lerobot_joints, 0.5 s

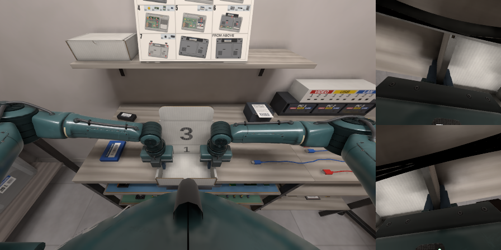R joints 74 35 -98 114 70 -80 82, 365 -99 816, 1 0 -100, 0 -100 0, 9. L joints 82 35 -108 115 74 -73 83, 362 111 816, 1 0 -100, 0 -100 0, 9. Torso joints 384. Base. Head 0 45. Camera 109 0 1314, 71 0 -71, 0 -100 0
{"right_j1.pos": 73.6, "right_j2.pos": 34.7, "right_j3.pos": -97.7, "right_j4.pos": 114.2, "right_j5.pos": 70.0, "right_j6.pos": -80.1, "right_j7.pos": 82.3, "right_grip.pos": 8, "left_j1.pos": 82.2, "left_j2.pos": 35.4, "left_j3.pos": -107.7, "left_j4.pos": 115.5, "left_j5.pos": 73.8, "left_j6.pos": -72.8, "left_j7.pos": 83.4, "left_grip.pos": 8, "t1.pos": 383.7, "forward.pos": 0.0, "left.pos": 0.0, "turn_left.pos": 0.0, "pan.pos": 0.1, "tilt.pos": 45.0}

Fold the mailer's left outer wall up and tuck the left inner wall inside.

{"right_j1.pos": 75.7, "right_j2.pos": 31.4, "right_j3.pos": -96.2, "right_j4.pos": 97.9, "right_j5.pos": 75.7, "right_j6.pos": -78.4, "right_j7.pos": 69.1, "right_grip.pos": 0, "left_j1.pos": 81.9, "left_j2.pos": 29.7, "left_j3.pos": -104.4, "left_j4.pos": 98.0, "left_j5.pos": 80.5, "left_j6.pos": -72.9, "left_j7.pos": 70.4, "left_grip.pos": 0, "t1.pos": 383.0, "forward.pos": 0.0, "left.pos": 0.0, "turn_left.pos": 0.0, "pan.pos": 0.2, "tilt.pos": 44.9}
